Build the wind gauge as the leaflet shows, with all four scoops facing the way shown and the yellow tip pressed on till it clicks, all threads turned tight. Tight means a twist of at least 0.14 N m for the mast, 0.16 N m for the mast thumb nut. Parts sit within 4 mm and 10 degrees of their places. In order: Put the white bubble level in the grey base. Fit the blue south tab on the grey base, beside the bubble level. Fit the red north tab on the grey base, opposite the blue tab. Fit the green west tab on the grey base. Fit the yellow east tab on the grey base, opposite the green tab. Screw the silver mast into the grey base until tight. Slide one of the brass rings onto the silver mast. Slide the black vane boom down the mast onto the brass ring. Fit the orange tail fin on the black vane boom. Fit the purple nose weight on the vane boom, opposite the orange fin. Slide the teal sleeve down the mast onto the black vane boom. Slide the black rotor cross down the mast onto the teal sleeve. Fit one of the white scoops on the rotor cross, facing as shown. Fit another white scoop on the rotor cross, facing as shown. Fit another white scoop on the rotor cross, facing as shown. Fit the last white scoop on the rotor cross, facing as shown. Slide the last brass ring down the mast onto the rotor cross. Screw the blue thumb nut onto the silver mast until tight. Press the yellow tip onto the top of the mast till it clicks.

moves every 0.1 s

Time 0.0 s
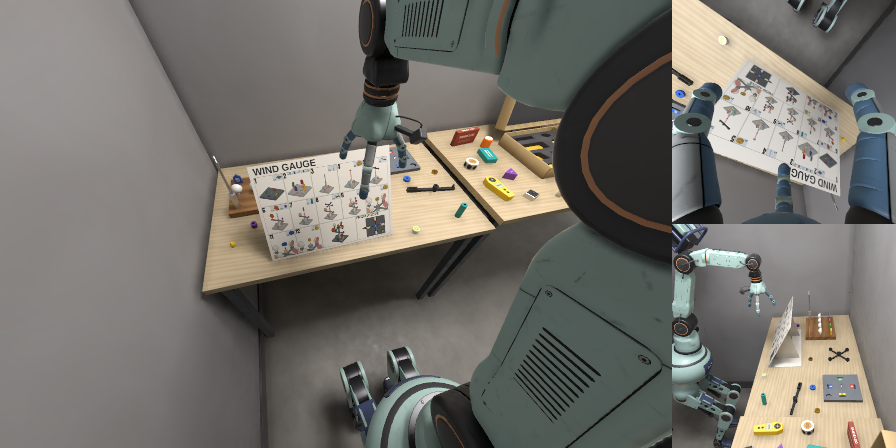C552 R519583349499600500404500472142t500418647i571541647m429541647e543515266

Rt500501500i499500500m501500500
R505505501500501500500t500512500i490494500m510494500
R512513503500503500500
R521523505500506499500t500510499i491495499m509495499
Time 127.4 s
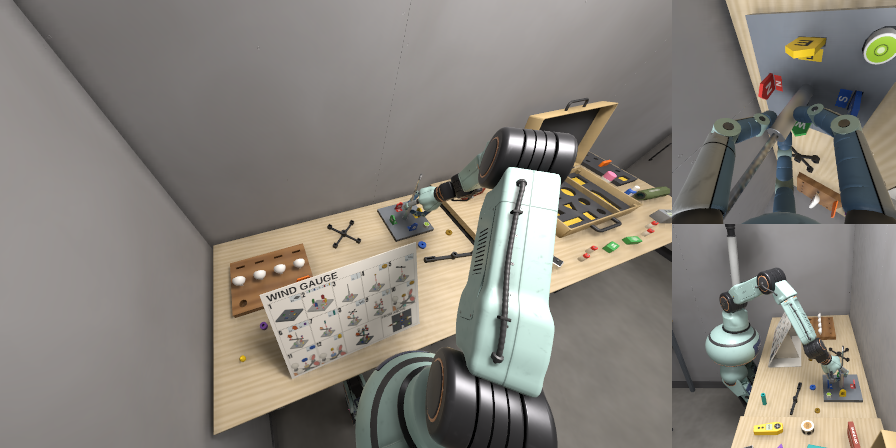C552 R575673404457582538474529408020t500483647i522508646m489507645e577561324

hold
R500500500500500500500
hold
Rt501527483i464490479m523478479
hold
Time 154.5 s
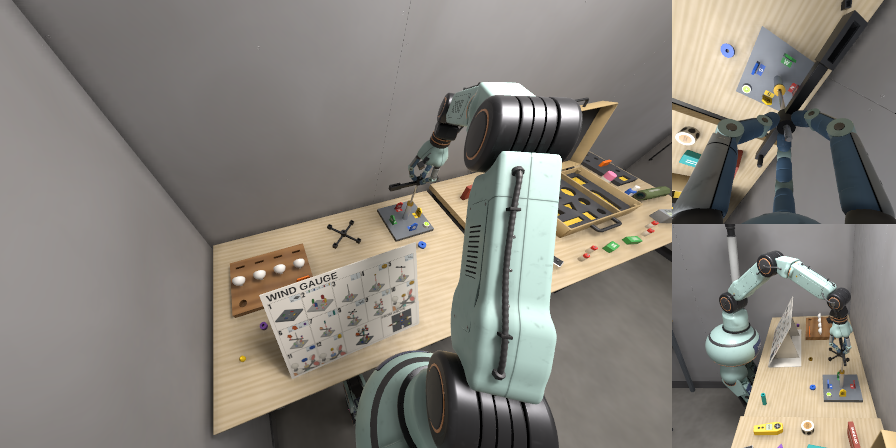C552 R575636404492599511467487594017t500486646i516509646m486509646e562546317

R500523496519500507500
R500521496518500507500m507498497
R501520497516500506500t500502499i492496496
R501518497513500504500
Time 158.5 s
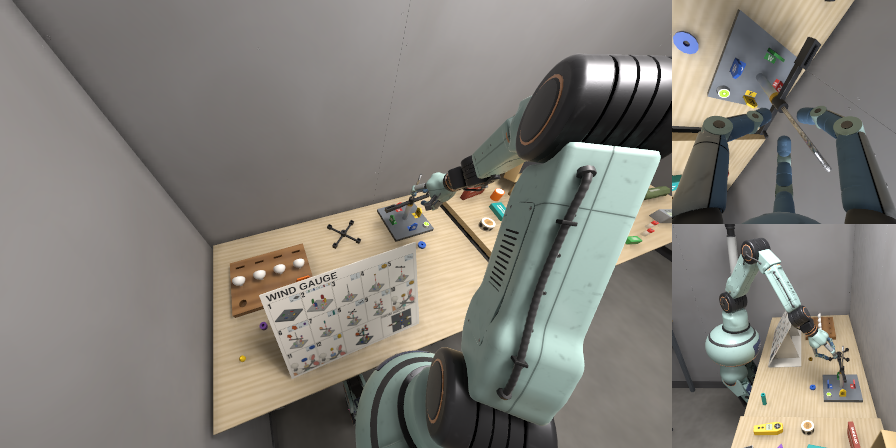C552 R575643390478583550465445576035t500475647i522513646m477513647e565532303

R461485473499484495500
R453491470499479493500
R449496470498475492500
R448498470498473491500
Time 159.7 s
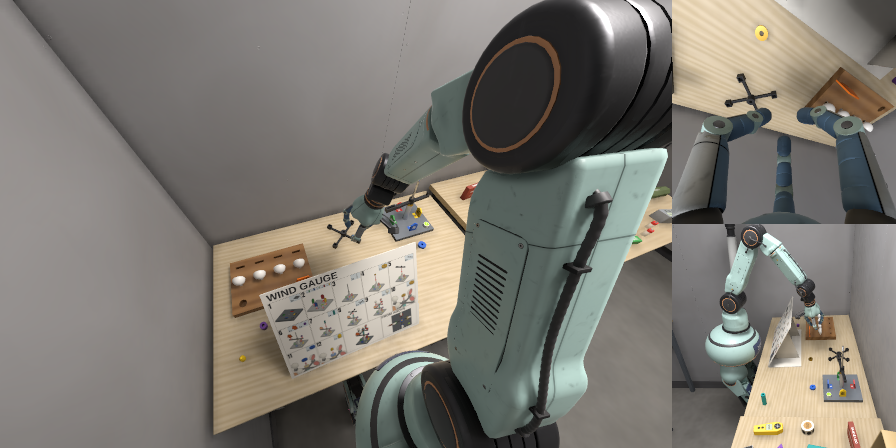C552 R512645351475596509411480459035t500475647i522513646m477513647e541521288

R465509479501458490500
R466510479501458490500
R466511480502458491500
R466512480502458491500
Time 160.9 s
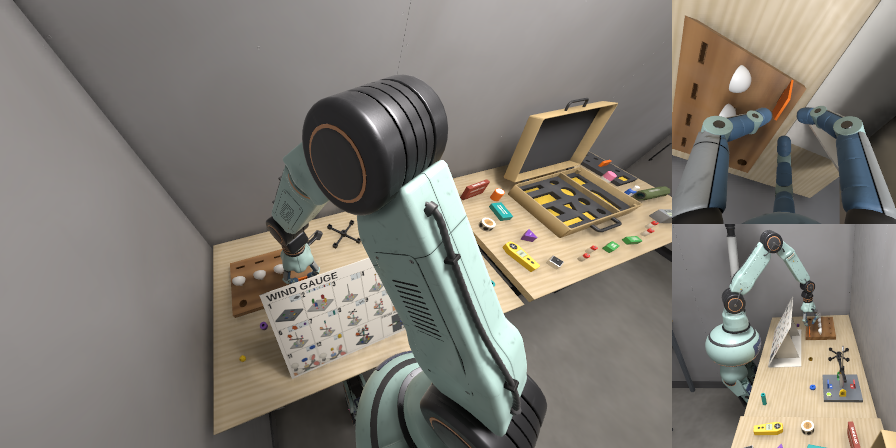C552 R472668326500600500533500406035t500475647i522513646m477513647e508534292

R500509499
hold
hold
R500500501
hold
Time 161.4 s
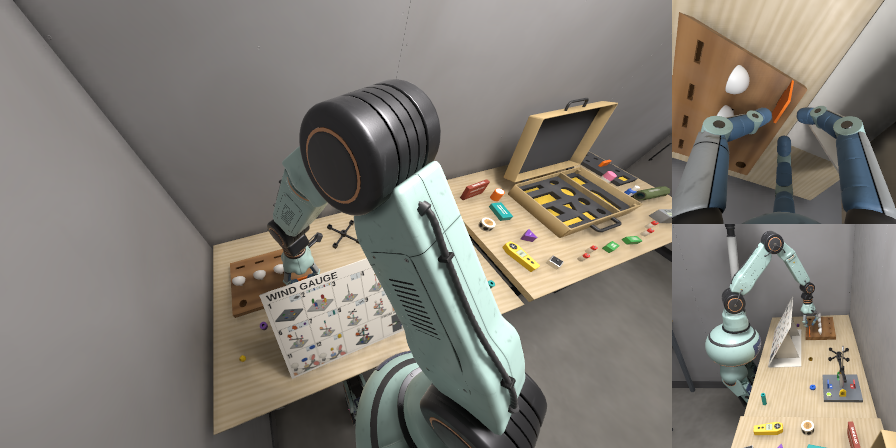C552 R472670326500600500533500406035t500475647i522513646m477513647e507535293

hold
R500507500t500504500i497498500m504497499
R500515501500501500500t500505500i496498500m505497499
R500519501i496498500m505497500
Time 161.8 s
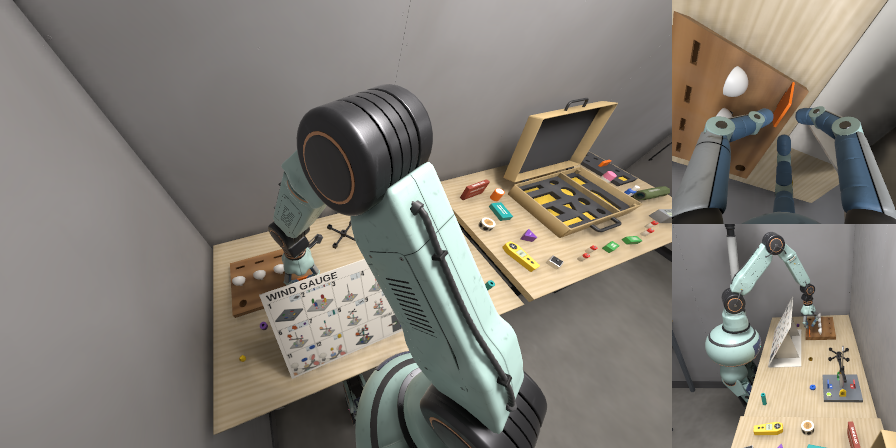C552 R472673326500600500532500405029t500478647i520512646m480511647e506537295

R500519501t500503499i497498499m504498499
R501515500t500507497i492495496m509495496
R500511500t500500501i499499500m501500500
R500506500t500498501m498501501
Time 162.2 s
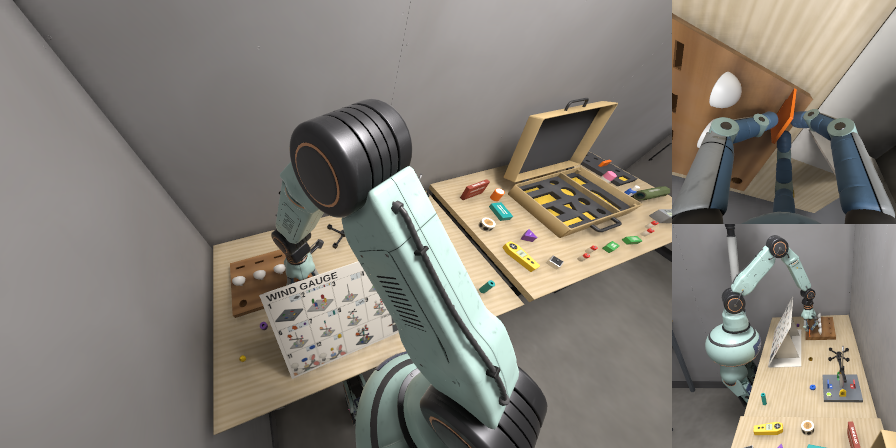C552 R472680327500600500532500405016t500483645i514508644m487508645e503542298

Ri503502502
hold
hold
Rt500505500i496498500m503498500
hold
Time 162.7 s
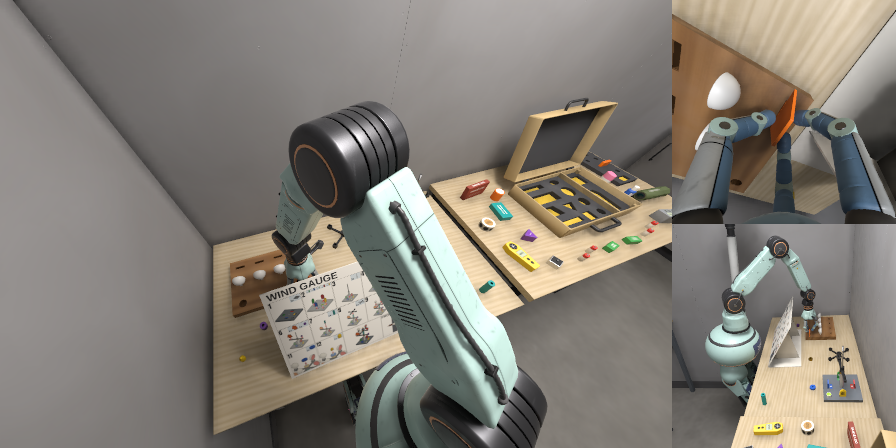C552 R472680327500600500532500405023t500480647i517510646m483510646e503542298

Rt500505500m504498500
Rt500505500i496498500m504498500
Rt500505500i496498500m504498500
Rt500505500i496498500m504498500
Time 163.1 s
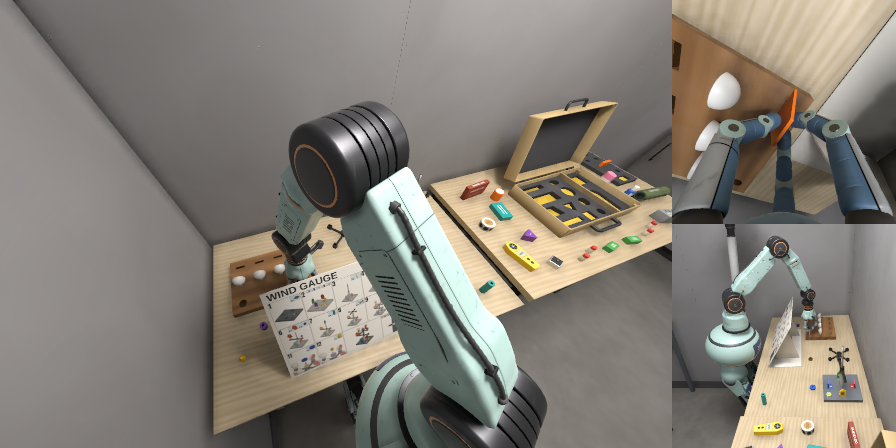C552 R472680327500600500532500405012t500487647i512507646m488507646e503542298

Rt500505500i496497500m504498500
Rt500500499i500499500m504497500
Rm505496500
Rt500499499m505496499
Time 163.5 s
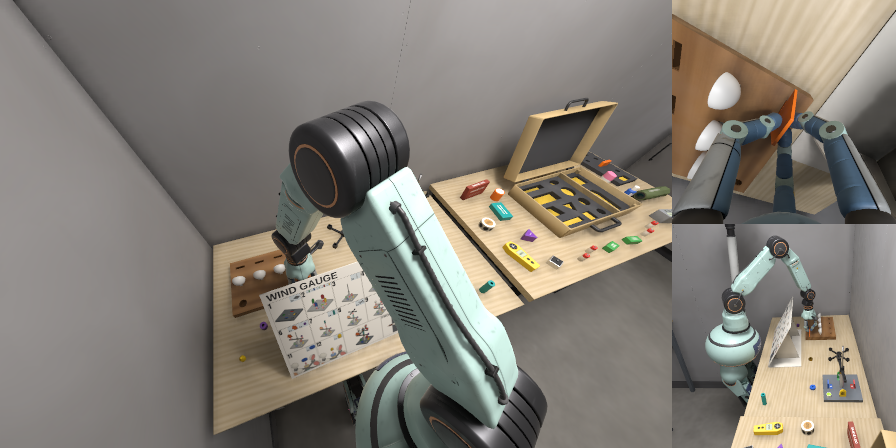C552 R472680327500600500532500405007t500488647i510506647m491506647e503542298

Rt500505498i495497497m503497497
Rt500511496i489493494m508495494
Rt500515493i484491491m513492491
Rt500515492i486491491m514490490
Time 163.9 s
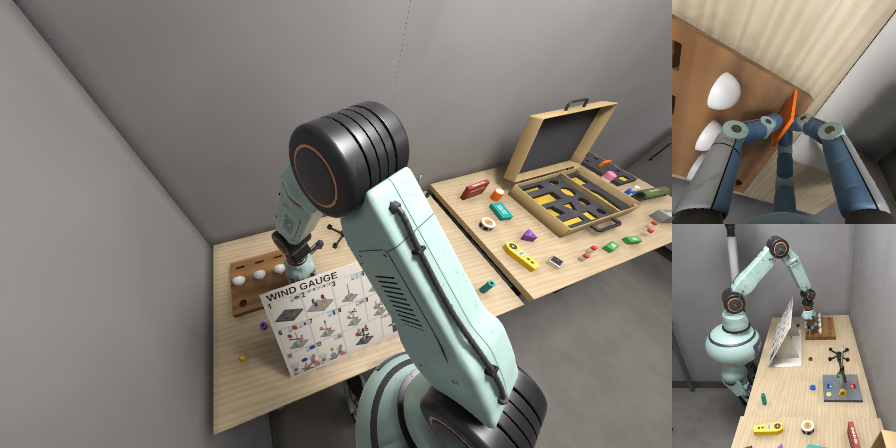C552 R472680327500600500532500405002t500490647i507505645m494505646e503542298

Ri488490492
Rt500513493i489490492m513489490
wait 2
R500491500
R501481501500501500500
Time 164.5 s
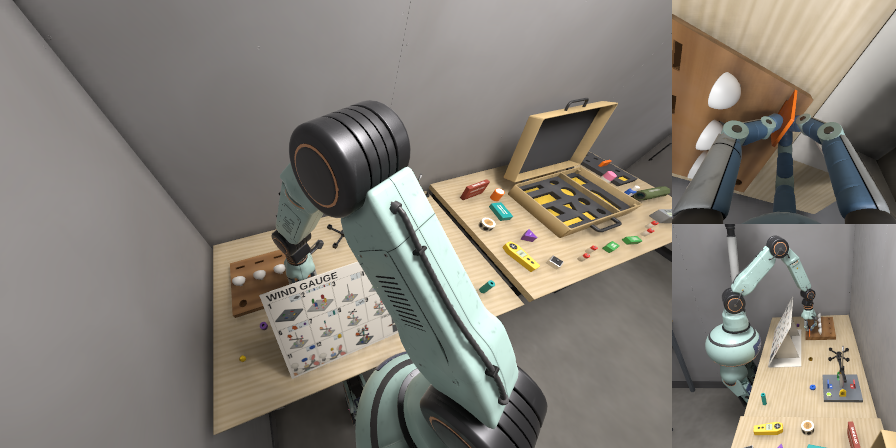C552 R472679327500600500532500405001t500490646i506505645m494505646e504541297

R506473505500508499500
R513468511501518499500i487491491m514490490
R525466521501529499500
R535467529501537499500
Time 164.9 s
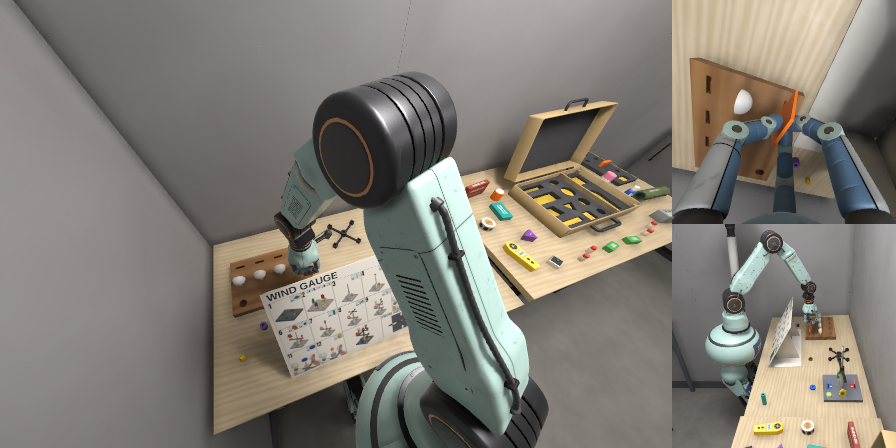C552 R478665332501600501506501400001t500490646i506505645m494505646e512533294

R540470533501543499500
R541474534501546499500
R540478534501546499500
R540480534502547499500
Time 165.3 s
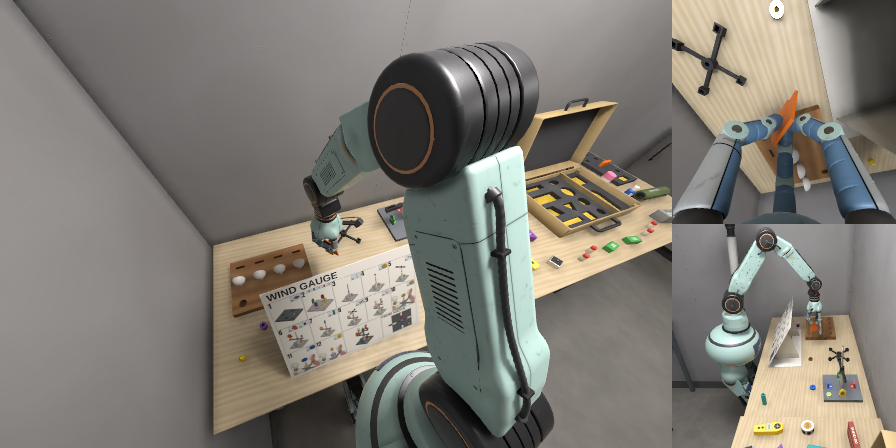C552 R496653346502600501442502419001t500490646i506505645m494505646e524528294

R539483533502547499500
R539484533502546500500
R540485534502547500500
R539486534502547500500
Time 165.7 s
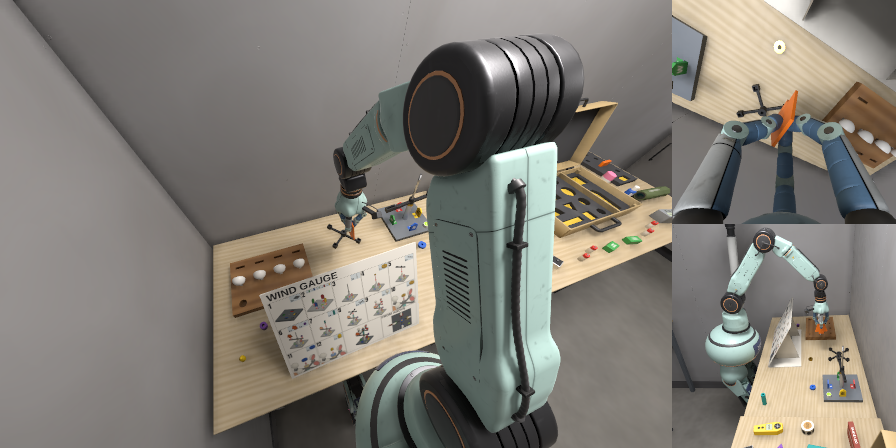C552 R513646361503600502403503476001t500490646i506505645m494505646e532528297

R541487535502547500500
R542487536502547500500
R543489537502547500500
R544491538502545500500
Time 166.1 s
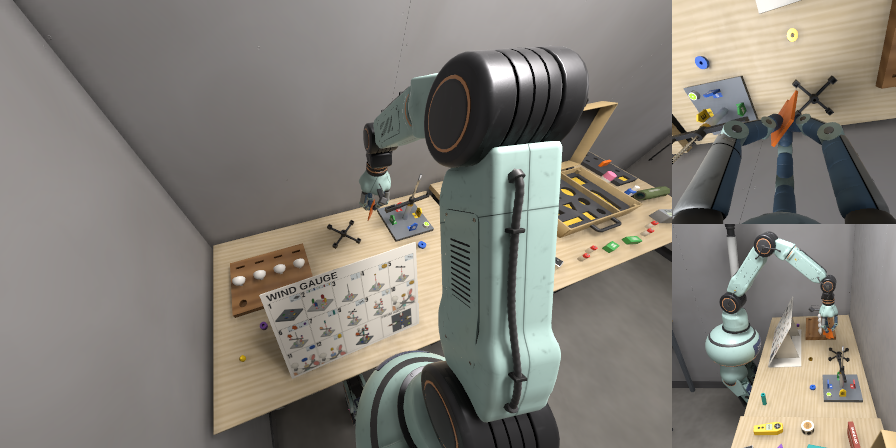C552 R532640377503600502411502546001t500490646i506505645m494505646e540531304

R543495537502541499500
R541500535502537499500
R532510528502528500500
R523518520502520500500
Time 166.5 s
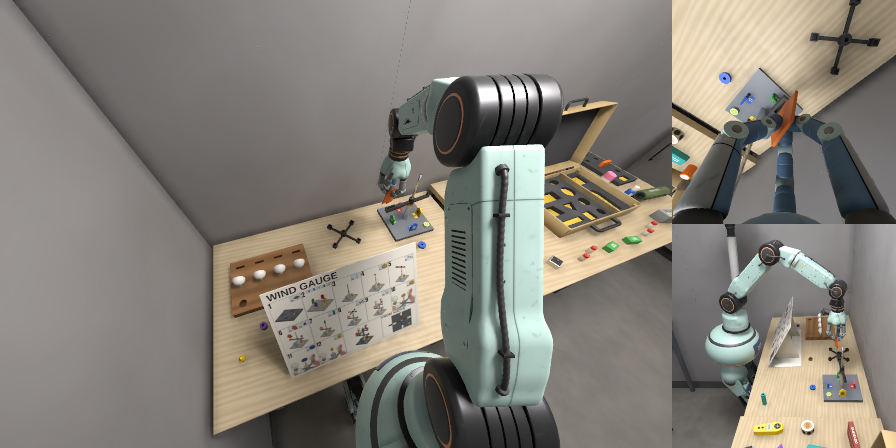C552 R549640392504600501449501586001t500490646i506505645m494505646e546540313

R511519510501512499500
R504516503501505499500
R500508500501501500500
hold
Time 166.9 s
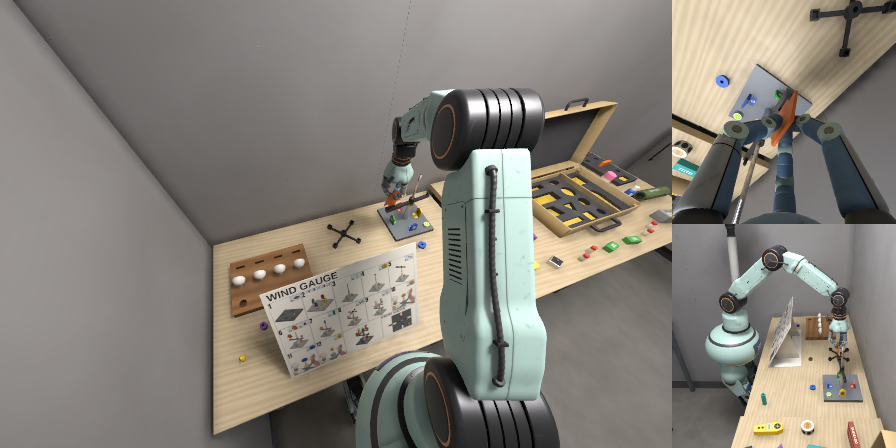C552 R552647395505600502459500591001t500490646i506505645m494505646e548544317

R500500500
hold
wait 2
R499501501499501500500
R499502502497502500500
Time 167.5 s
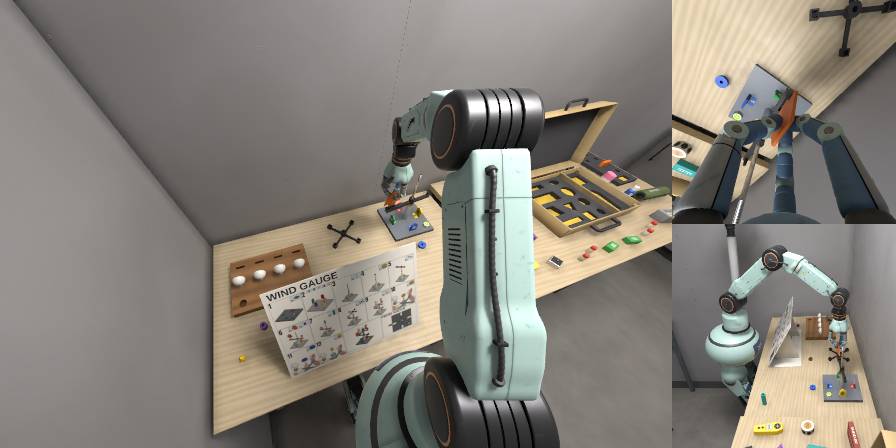C552 R552647395505600502459500591001t500490646i506505645m494505646e548544317

R499504502497501501500
R500505501
R501506500
R501505500
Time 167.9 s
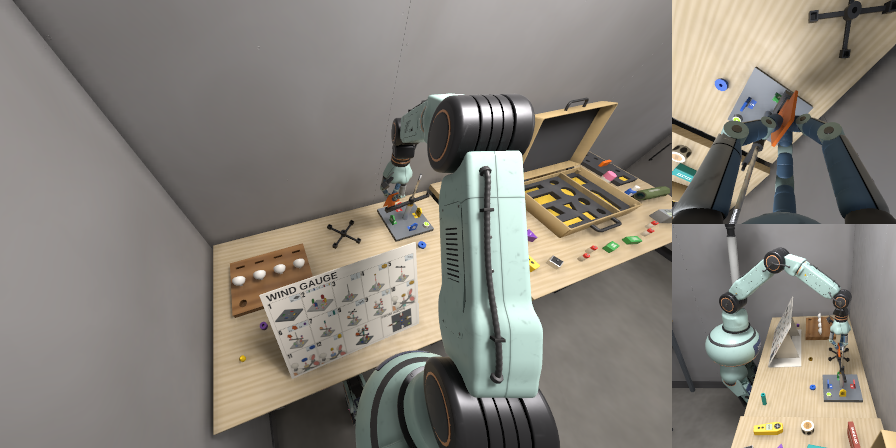C552 R552649395504600499460503592001t500490646i506505645m494505646e548547319

R500505501
R500505501
R500505500
R500505499
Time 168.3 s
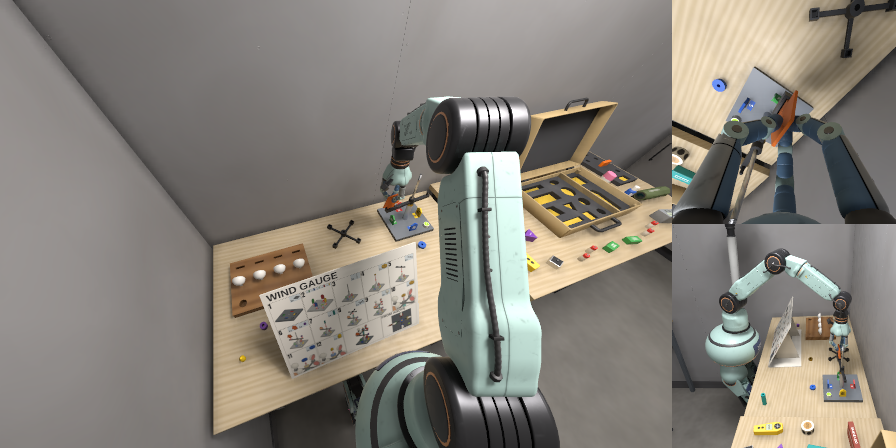C552 R552651395504600499460502592001t500490646i506505645m494505646e548548320

R500505500
R500504500
R500504500
R500503500
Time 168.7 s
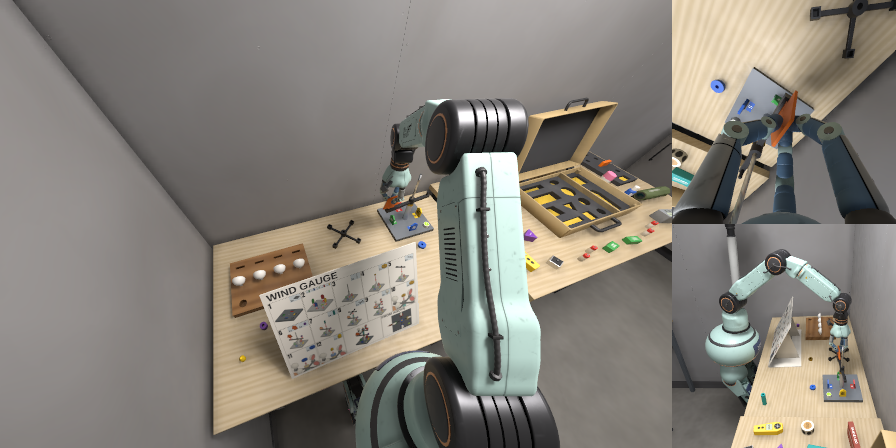C552 R552653395504600499460502592001t500490646i506505645m494505646e548549320

hold
R500500500
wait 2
R500500501500502500500
R499500503500504500500
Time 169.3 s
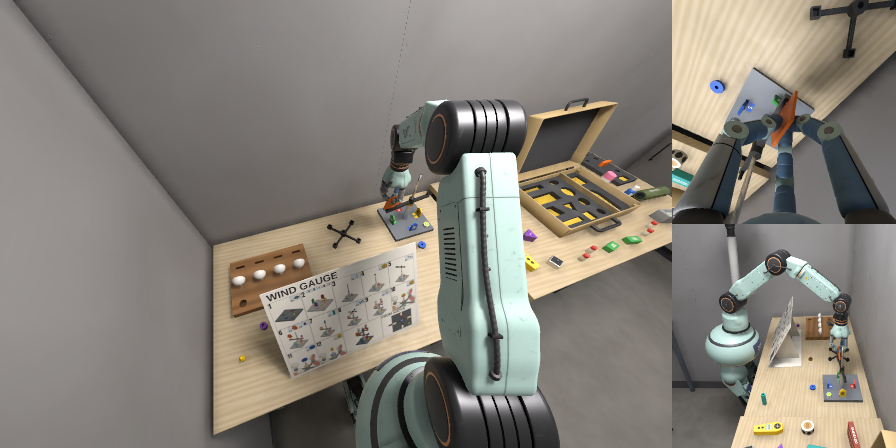C552 R552654396504600499461502592001t500490646i506505645m494505646e548549321

R498500504500505500500
R498500505500505500500
R499500503500504500500
hold
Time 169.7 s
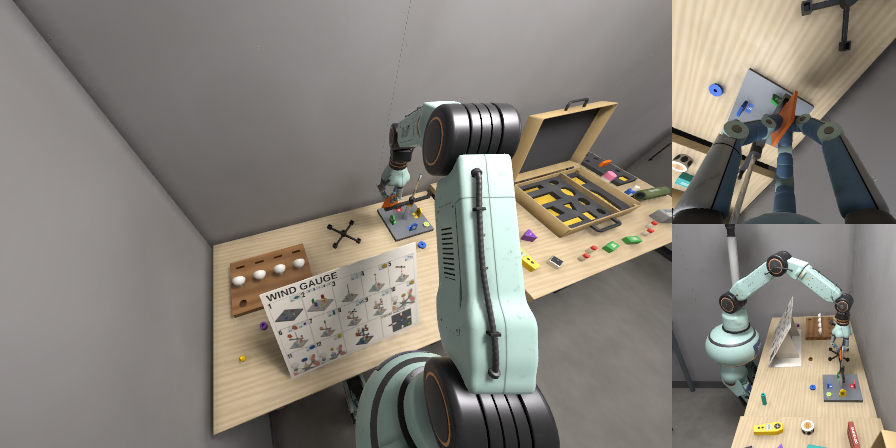C552 R551654397504600499468503595001t500490646i506505645m494505646e548550322

hold
Rt500509496i492493495m509493494
Rt500502499i498498499m502498499
Rt500499500i501501500m499501500
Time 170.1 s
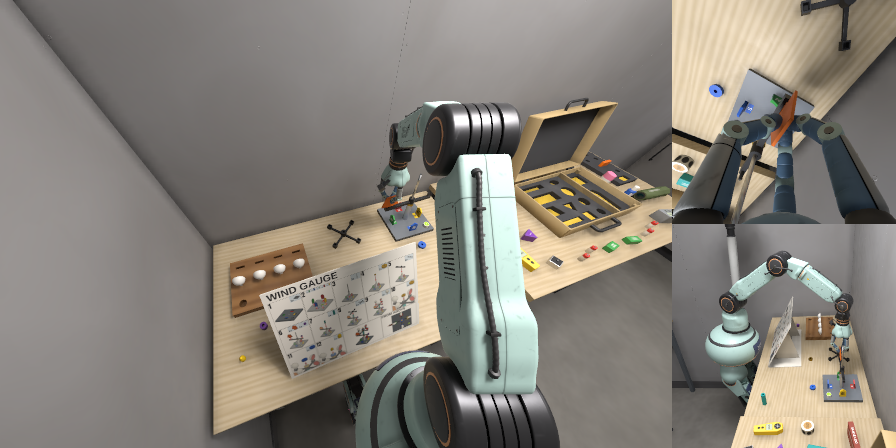C552 R551654397504600499468502595002t500490647i507505646m494505646e548550322

Rt500497500i503502500m497502500
Rt500494500i506503500m493504500
Rt500483499i515507501m484508500
Rt500486500
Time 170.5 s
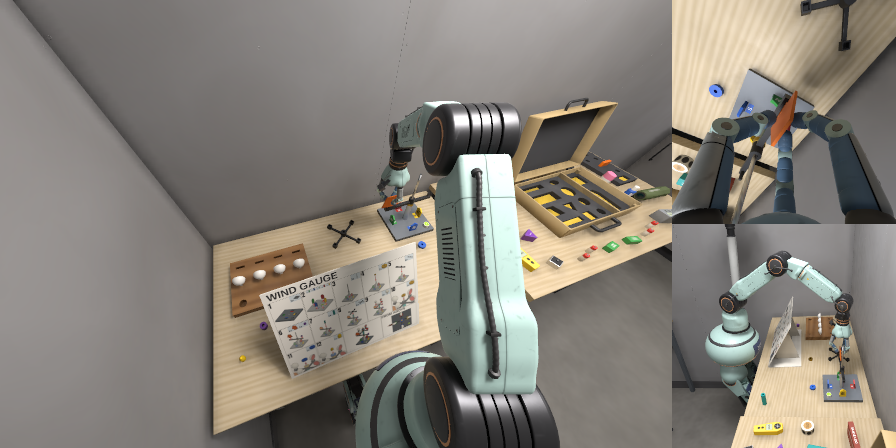C552 R551654397504600499468502595025t500477647i516510646m484511646e548550322

Rt500492500m490504501
Ri505502500m496501500
hold
Rm499500500
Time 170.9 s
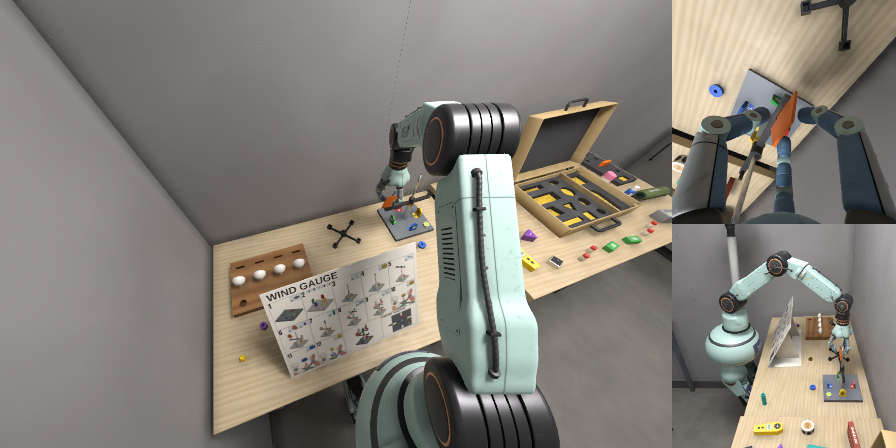C552 R551654397504600499468502595037t500473647i523513646m477513646e548550322

hold
R500496500
R500486501
R498476500
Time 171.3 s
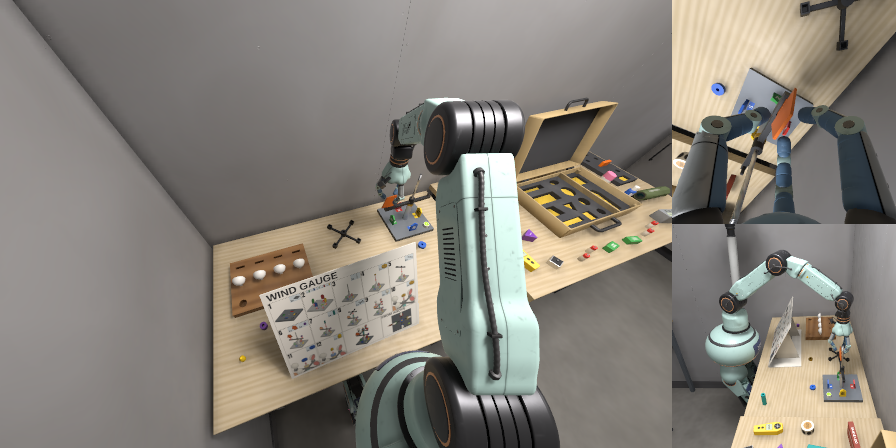C552 R551650397504600499468502595038t500473647i523514646m477513647e548549321

R493472496
R484472490
R470475481499499500500
R457481473499497499500
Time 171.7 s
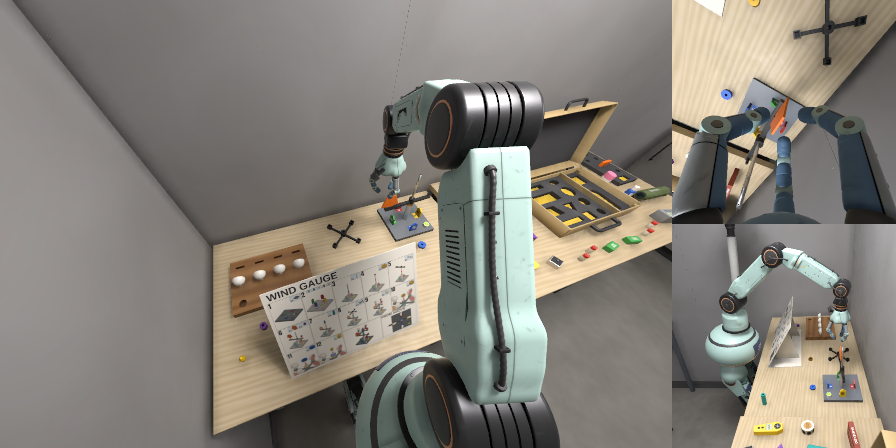C552 R544639392504600498467503594038t500473647i523514646m477513647e544541314

R451490468499496499500
R448497466499495499500
R448502465499495499500
R449506466499495499500
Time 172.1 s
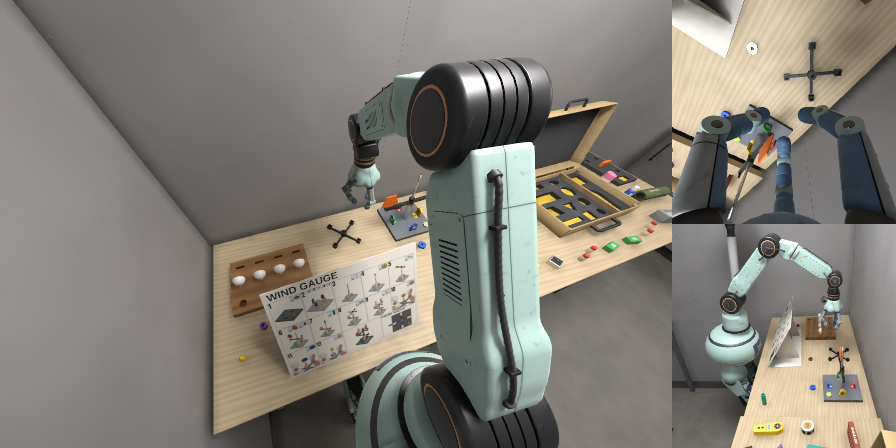C552 R519637376506600498460504592038t500473647i523514646m477513647e535533305

R448508465499494498500
R449509466499494498500
R448510466499493498500
R449512466500493498500
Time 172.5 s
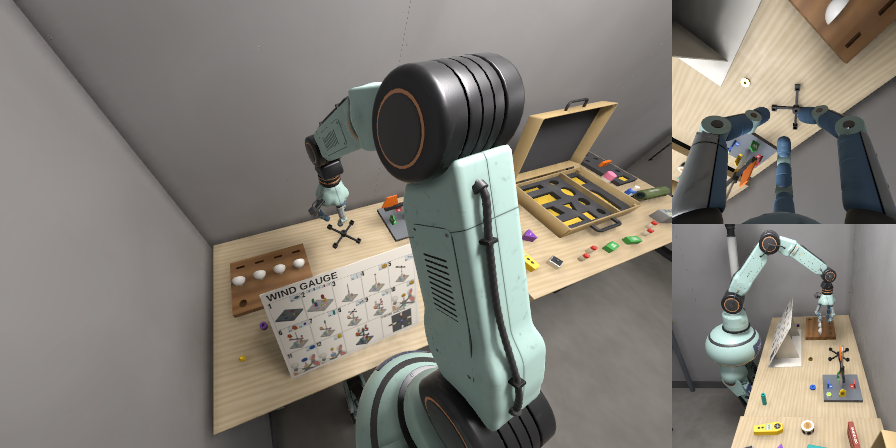C552 R499641363510599498452506588038t500473647i523514646m477513647e525531299

R449514466500493498500
R449514466501493498500
R449514467501493498500
R449515467501493499500
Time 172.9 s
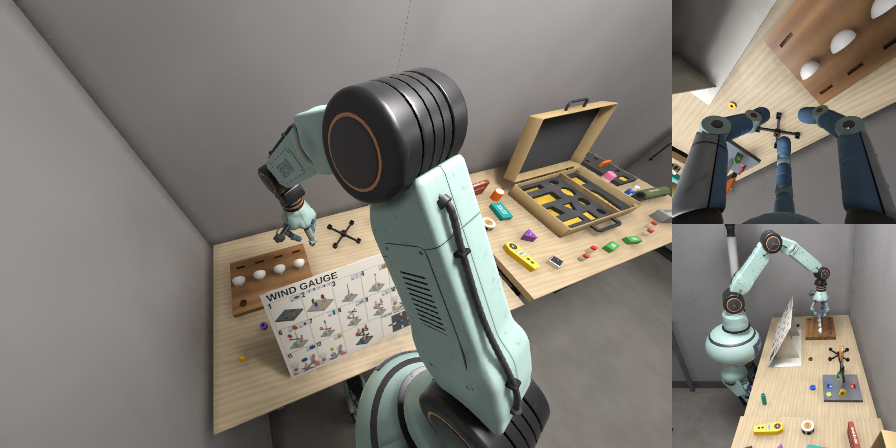C552 R474648346515599501443507582038t500473647i523514646m477513647e513533295

R450516467501493499500
R450517466502494499500
R451518464502494500500
R453518463502494501500
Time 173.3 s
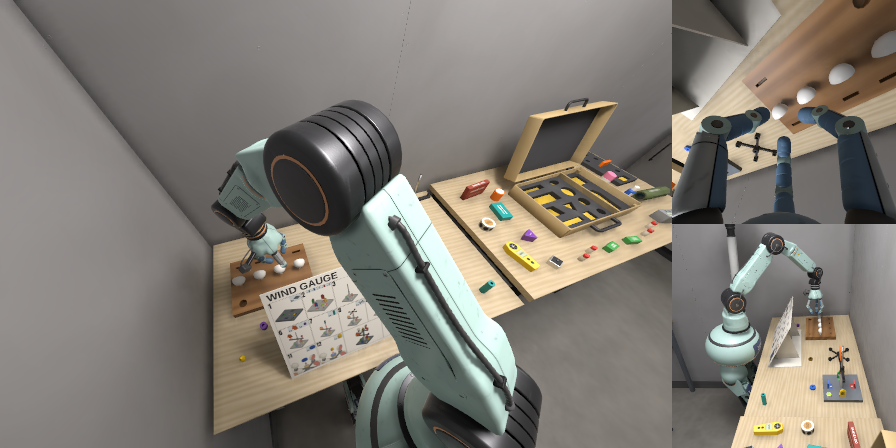C552 R455655333516599505436506577038t500473647i523514646m477513647e499538290

R456520460501493501500
R462521457501493501500
R471523453500494502500
R481526449499494502500
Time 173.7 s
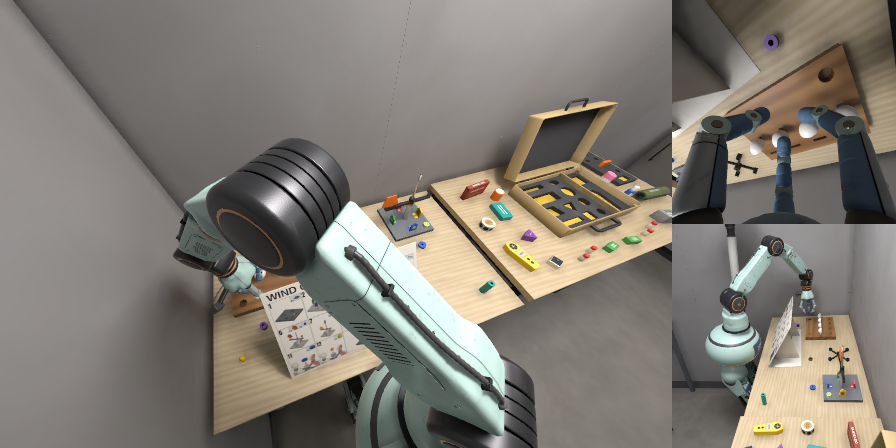C552 R437666311514599508428504569038t500473647i523514646m477513647e487544282

R495529451498494502500
R506532456497494502500
R511532468496495501500
R511530481497497501500
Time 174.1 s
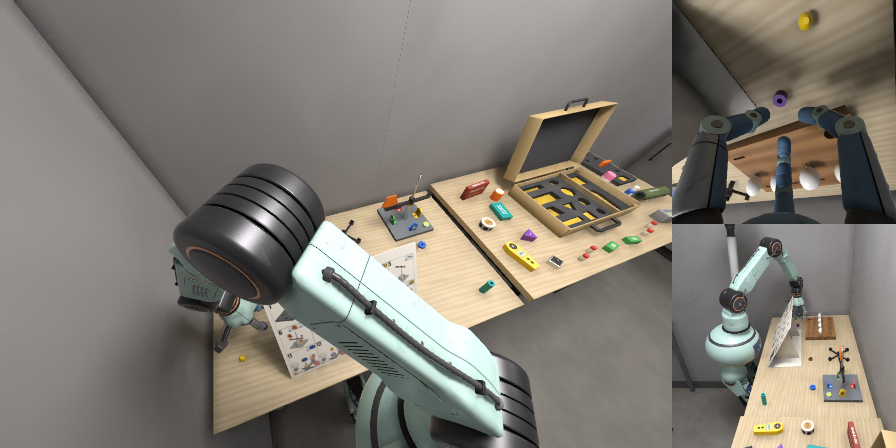C552 R439679294512599506422505563038t500473647i523514646m477513647e482547277

R507523492498499501500
R504515497
R502507500
hold
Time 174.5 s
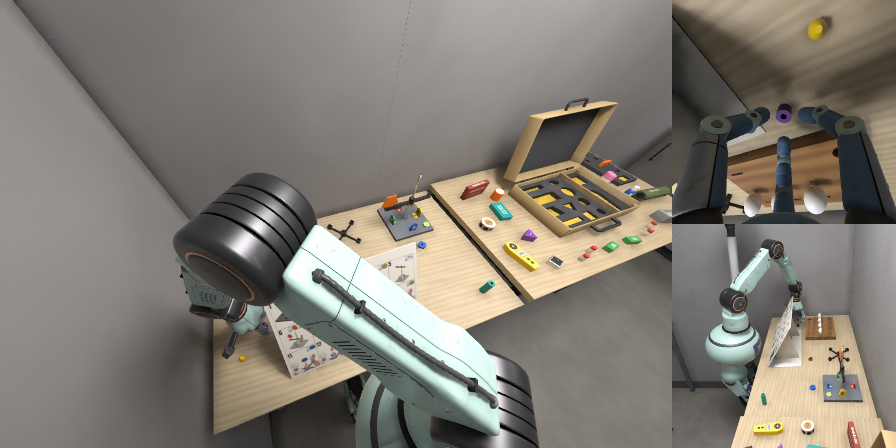C552 R441685293511599505422506563038t500473647i523514646m477513647e479550277

hold
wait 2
R501508501
R501515502
R501515502
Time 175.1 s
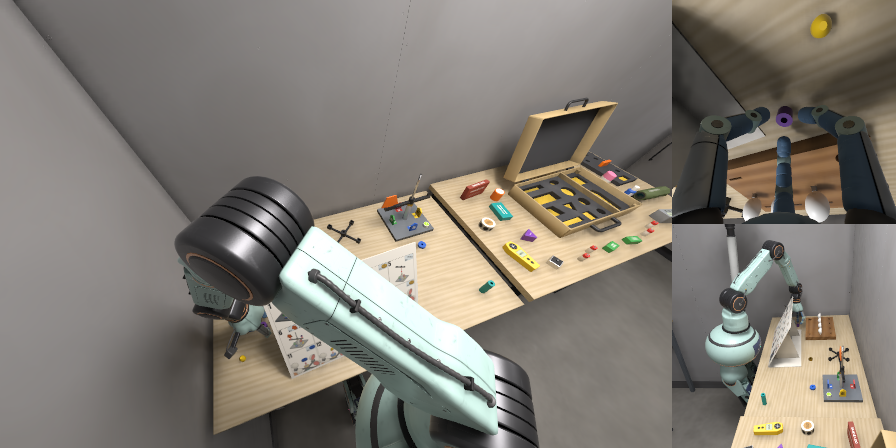C552 R441688293511599505422506563038t500473647i523514646m477513647e478553278

R501512501
R501506500500500500500
hold
R500500500
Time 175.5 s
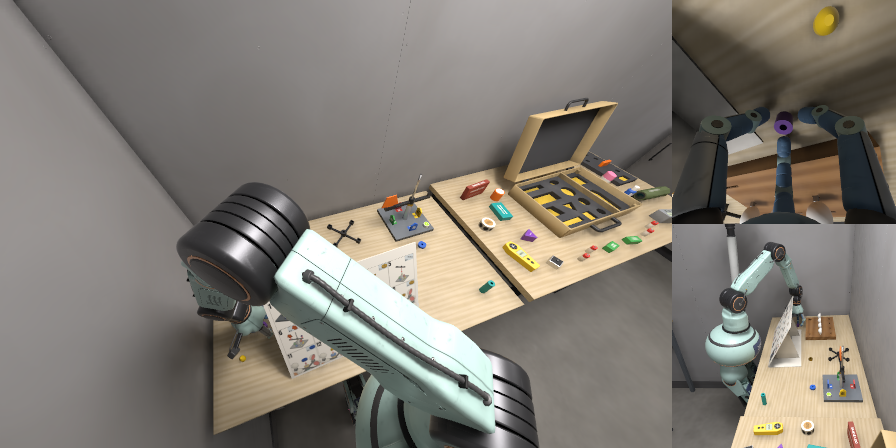C552 R441691293511599505422506563038t500473647i523514646m477513647e477555279

hold
Rt500506500i496498500m504498500
hold
Rt500506500i496498500m504498500
Rt500506500i496498500m504497500
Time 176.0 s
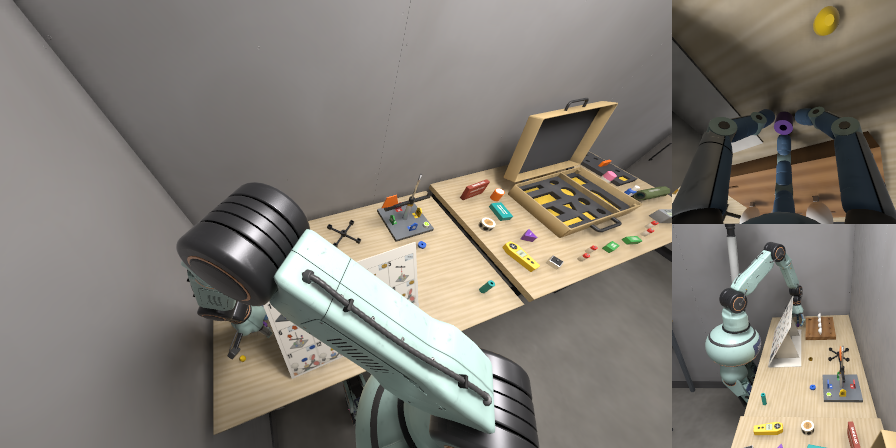C552 R441691293511599505422506563028t500480647i520512646m481511647e477555279

Rt500506500i496498500m504497500
Rt500506500i496498500m504497500
Rt500506500i496497500m505498500
Rt500501500i496497500m502499500
